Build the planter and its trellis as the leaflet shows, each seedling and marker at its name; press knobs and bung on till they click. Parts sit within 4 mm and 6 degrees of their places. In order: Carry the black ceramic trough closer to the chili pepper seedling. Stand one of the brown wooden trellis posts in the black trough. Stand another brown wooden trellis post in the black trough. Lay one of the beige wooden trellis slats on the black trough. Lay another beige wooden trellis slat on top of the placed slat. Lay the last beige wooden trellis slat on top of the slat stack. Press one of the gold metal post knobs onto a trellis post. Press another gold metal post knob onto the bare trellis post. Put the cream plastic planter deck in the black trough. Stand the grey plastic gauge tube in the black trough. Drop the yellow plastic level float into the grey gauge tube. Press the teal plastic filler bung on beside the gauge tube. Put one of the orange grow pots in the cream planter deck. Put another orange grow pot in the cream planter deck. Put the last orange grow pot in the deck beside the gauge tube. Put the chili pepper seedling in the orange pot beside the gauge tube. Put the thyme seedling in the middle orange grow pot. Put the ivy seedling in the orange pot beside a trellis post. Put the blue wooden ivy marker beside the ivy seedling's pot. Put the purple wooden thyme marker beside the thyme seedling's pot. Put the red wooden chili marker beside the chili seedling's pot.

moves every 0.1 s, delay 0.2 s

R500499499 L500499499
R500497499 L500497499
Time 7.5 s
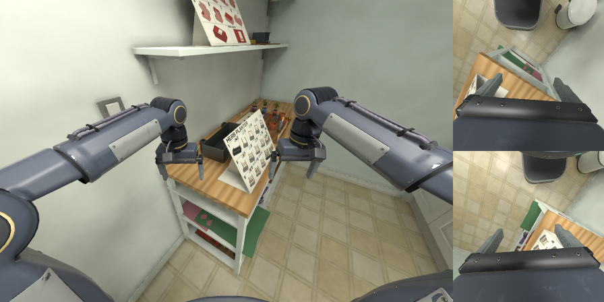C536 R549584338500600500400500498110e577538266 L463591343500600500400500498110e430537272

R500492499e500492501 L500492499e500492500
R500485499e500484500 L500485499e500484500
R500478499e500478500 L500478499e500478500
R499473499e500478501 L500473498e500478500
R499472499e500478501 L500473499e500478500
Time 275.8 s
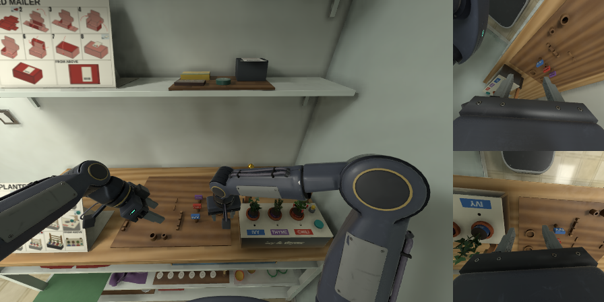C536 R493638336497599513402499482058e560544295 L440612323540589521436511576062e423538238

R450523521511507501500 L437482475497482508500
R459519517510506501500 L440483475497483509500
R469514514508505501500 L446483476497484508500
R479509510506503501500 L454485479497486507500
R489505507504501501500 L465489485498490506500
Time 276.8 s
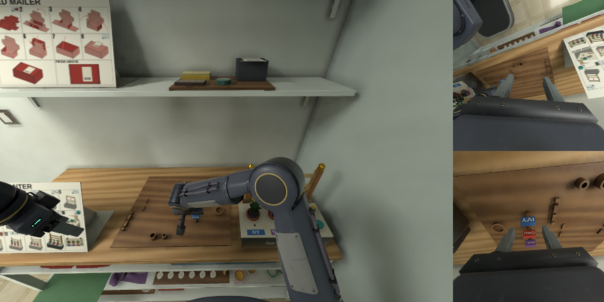C536 R463652348499594533400500497058e526555306 L395599305511596524408500540062e432539226

hold
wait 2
L503499500
R502499499
L503499499
hold
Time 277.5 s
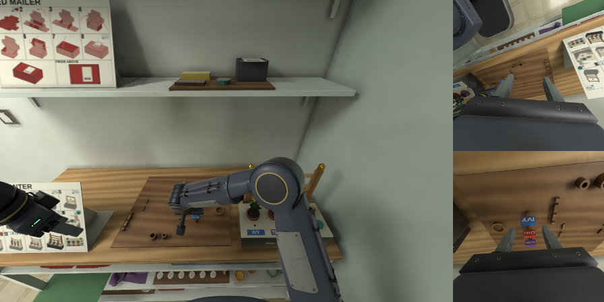C536 R463653348499594534400500496058e526555306 L395599305511597524408500540062e432539226

hold
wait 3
R500510503
R500520506
R501526508
R501524508
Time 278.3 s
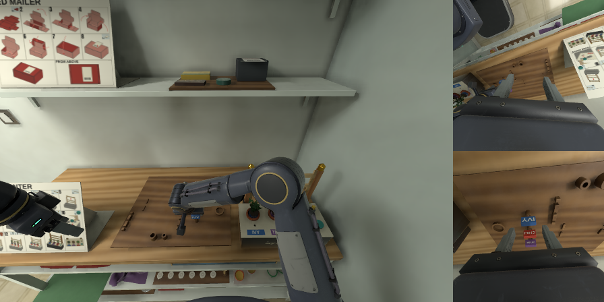C536 R463654349499594534400500496058e526556307 L395599305510597524408500540062e432539226

R501520506
R501513504
R501506502
hold
hold
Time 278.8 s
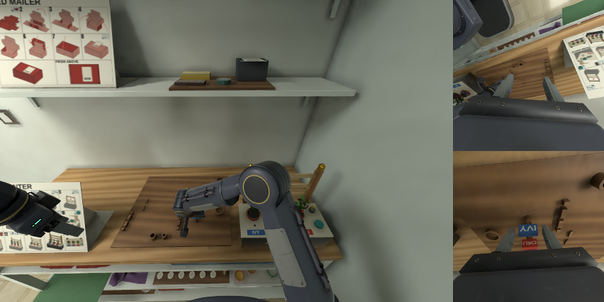C536 R463665352499594533400500496058e521562311 L395599305510597524408500540062e432539225

hold
R501499499500501500460
R501499499500501500460
R501499499500500500460
hold
R501500499501500500460
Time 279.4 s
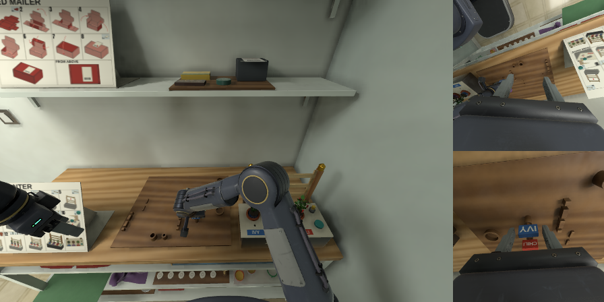C536 R463666353499594533400500497058e521562311 L395599305511597524408500540062e432539225

R500500499501500500461
hold
hold
R501493499
R501482499499500501500
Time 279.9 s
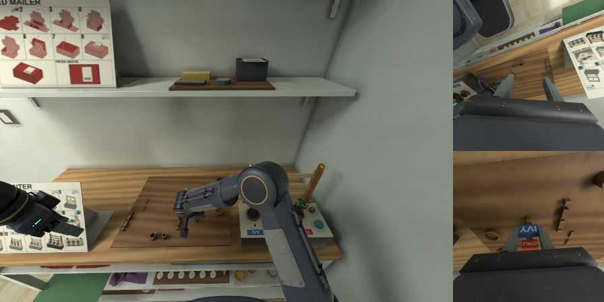C536 R463666353500594534400501497039e521562310 L395599305510597524408500540062e432539226

R503473499
R505472498
R512473494e519486493
R522473490
R535472485
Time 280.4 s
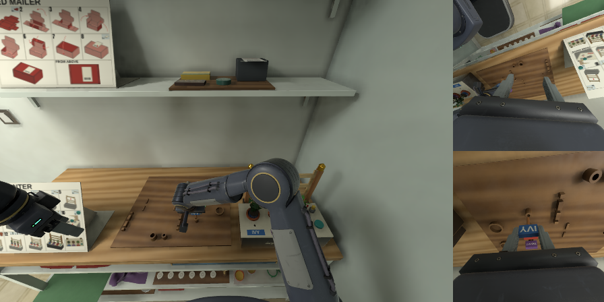C536 R464656352499594533400500497039e525558309 L395599305511597524408500540062e432539225

R547473480499500500500
R555474476
R557477475499501500500 L501499499
R559479474
R560482474499501500500
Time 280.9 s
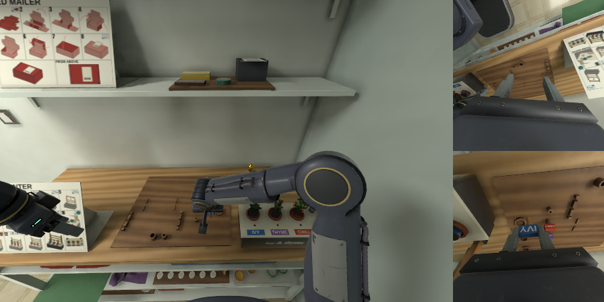C536 R485642344498594533400499497039e544546299 L395599305511597524408500540062e432539226

R559487477
R558493482500501499500
R554499490
R546503498
R535504504501500499500
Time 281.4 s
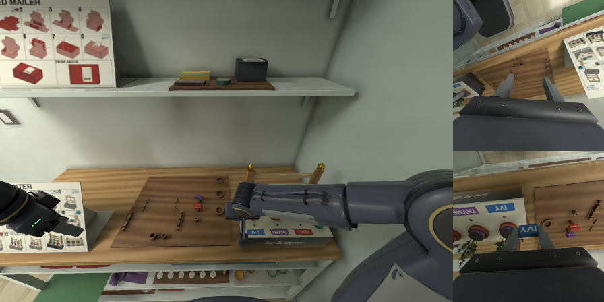C536 R515635333499594533400499498039e568538278 L395599305511597524408500540062e432539226

R524504506501499499500
R513502505
R506501502501500500500
hold
hold
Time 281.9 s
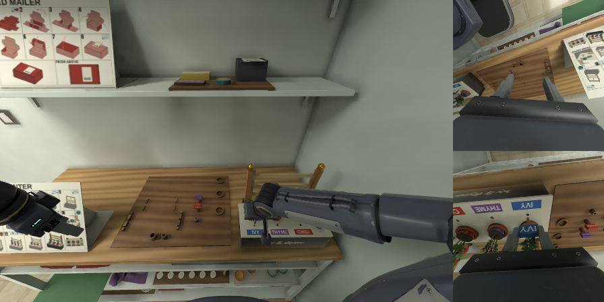C536 R528637335499594533400500498039e574538270 L395599305510597524408500540062e432539226

hold
hold
hold
hold
R500500500
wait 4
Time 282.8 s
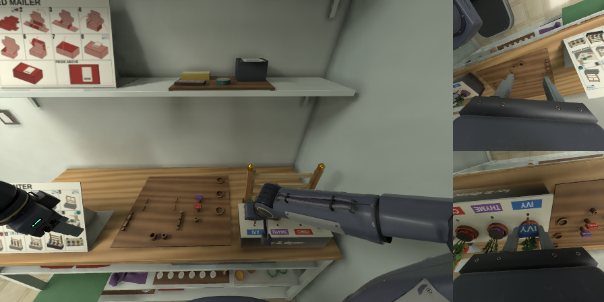C536 R528637336499594534400500498039e575538270 L395599305510597524408500540062e432539226

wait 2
R500501499
R500503498
R500505498
R500505499
R500505499
R500506499
R501506499
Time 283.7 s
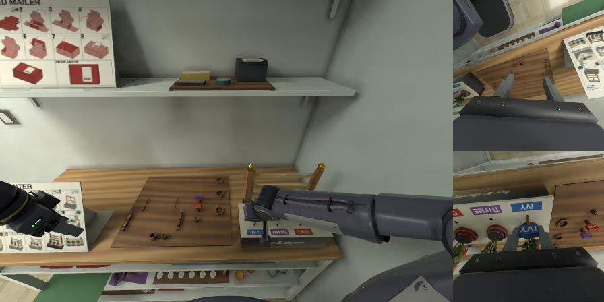C536 R528639335499594534400500498039e574538271 L395599305510597524408500540062e432539226

R501505499
R501506499
R500506499
R500505500
R500505500
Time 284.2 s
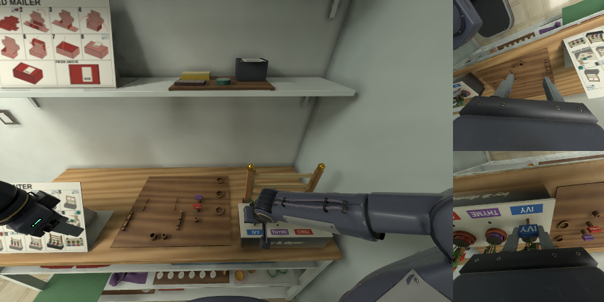C536 R528642335499594534400500498039e573538273 L395599305510597524408500540062e432539226

R501505499
R501506499
R500505499
R500506499
R500506499
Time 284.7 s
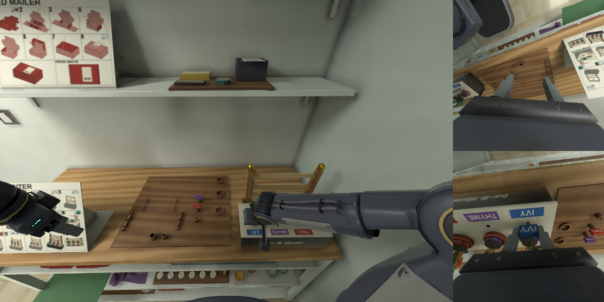C536 R528645335499594534400500498039e572538276 L395599305510597524408500540062e432539226

R501505499
R501503499
hold
hold
R500500499499500500519
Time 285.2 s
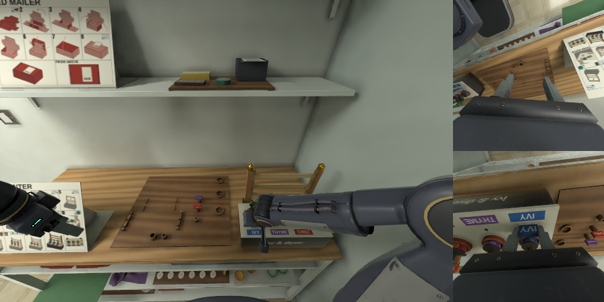C536 R528648335499594534400500498039e571539278 L395599305510597524408500540062e432539226

hold
hold
hold
hold
hold
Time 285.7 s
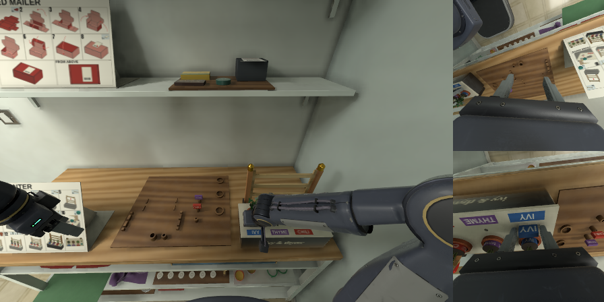C536 R528648335499594534400500498056e571539278 L395599305510597524408500540062e432539226

R501495498
R501485494
R499477491
R496475490
R489480492499501500500
R477486494498501501500
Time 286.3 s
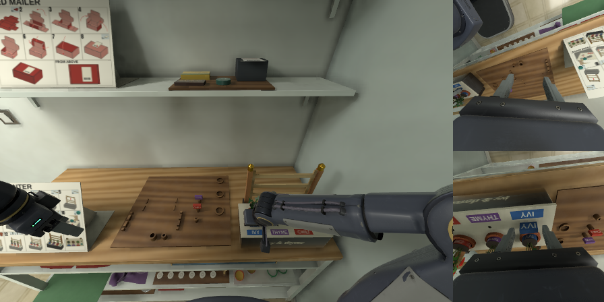C536 R528642333499594534400500498058e574537271 L395599305510597524408500540062e432539226

R464493501497501501500
R454500511496500501500
R449506523496500500500e469510552
R449511532
R452514537499499500500
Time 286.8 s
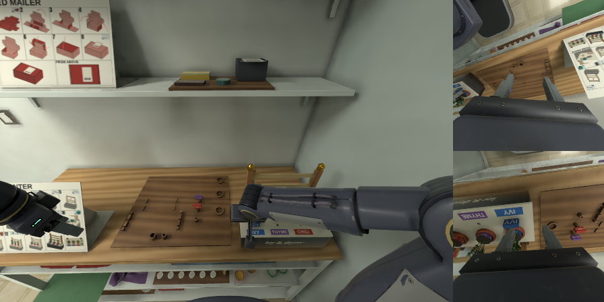C536 R514637333499595530400499499058e568538278 L395599305510597524408500540062e432539226

R453514540
R454513542502499500500
R454514543503499500500
R455514542503499500500
R458514541504499500500
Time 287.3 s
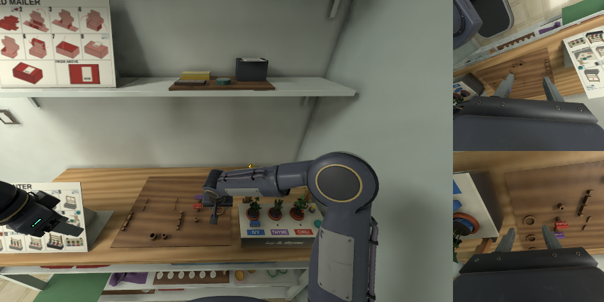C536 R489644351500596527400500498058e548548302 L395599305510597524408500540062e432539226

R463513537504500501500
R469510531504500501500
R477507524
R484504517
R490502510502500501500
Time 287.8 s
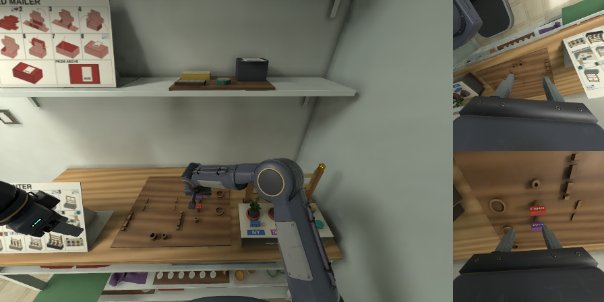C536 R467651370500595531400500498058e529563315 L395599305510597524408500540062e432539225

R496500504
R500499501
hold
hold
hold
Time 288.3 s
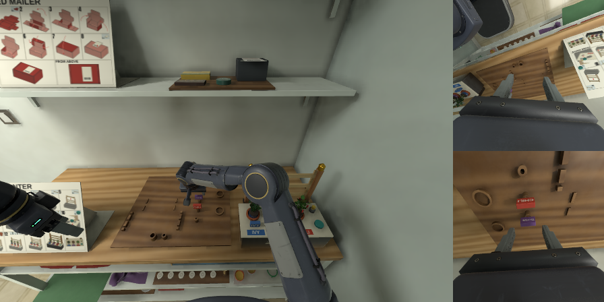C536 R462653375499594534400500498058e524567317 L395599305510597524408500540062e432539225

hold
R502498498
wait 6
R501509503
R500519507
R500526509e494518511
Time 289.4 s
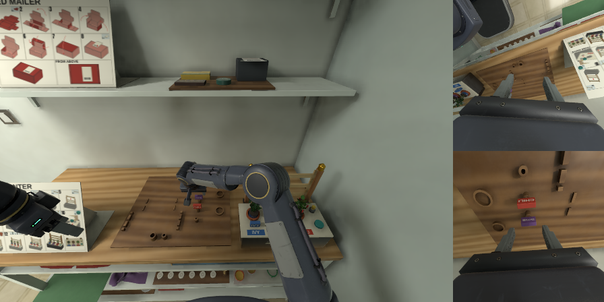C536 R462653375499594534400500497058e524567316 L395599305511597524408500540062e432539225

R501525508e495517510
R501519506e496513507
R501513504e497510505
R501506502
hold
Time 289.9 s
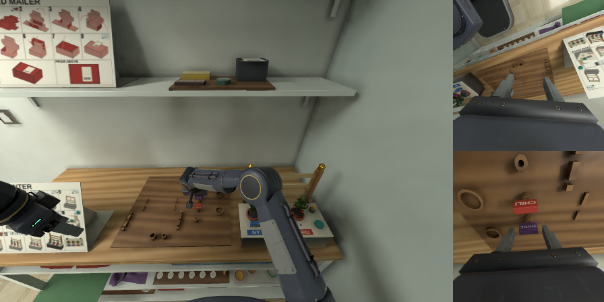C536 R462664379499594534400500497058e522574320 L395599305510597524408500540062e432539225

hold
hold
R501499499501500499460
R501499499501500499460
R501499499500500500460
R501499499
